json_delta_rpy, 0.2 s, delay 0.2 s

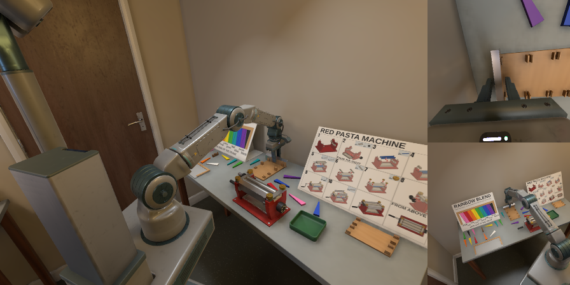R 718 -278 818, 7 -4 -100, -86 50 -8, 28. Base. Camera -308 -415 1371, 82 42 -38, 41 -91 -13

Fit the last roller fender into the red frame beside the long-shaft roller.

{"arm": {"position": {"x": 0.1, "y": 0.4, "z": -0.7}, "grip": 0.00}}
